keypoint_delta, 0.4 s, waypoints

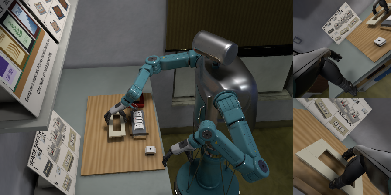R -168 1169 1288, -1 100 0, -100 -1 -9, 86, tips 14 -4 124, 22 96 125, 4 98 125. L 147 1037 882, 0 100 0, 99 0 11, 96, tips 15 12 123, 21 -106 124, 4 -106 125. Base. Camera 2048, 0 61 79, 100 -1 0

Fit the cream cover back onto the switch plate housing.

R560465503499495504528506507t502535500i499475500m500491500 L500500500 B500500500
